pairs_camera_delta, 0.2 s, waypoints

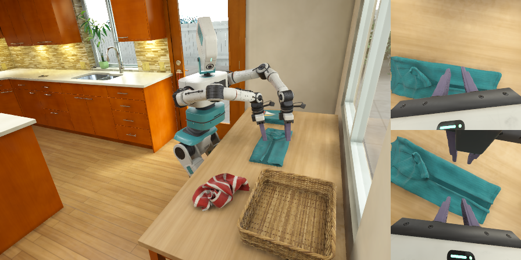R 420 44 1461, 31 88 36, -16 43 -89, 33. L 552 44 1436, 18 90 39, -17 42 -89, 33. Base. Camera 1558, -8 -90 -42

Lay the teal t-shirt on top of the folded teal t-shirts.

R: position x=+0 y=+0 z=+0 | L: position x=+0 y=+0 z=+0 | base forward=+2 left=+0 turn_left=-1.3
